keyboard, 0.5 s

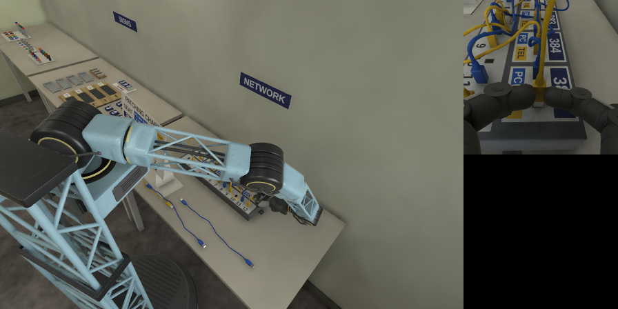R 194 979 773, -65 39 65, 72 3 70, 7, tips 0 -18 157, 30 95 176, 0 13 159, -30 95 176. Base. Camera 1050, 4 69 73, 100 -6 0

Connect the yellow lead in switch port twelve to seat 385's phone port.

> a1 f2 x7
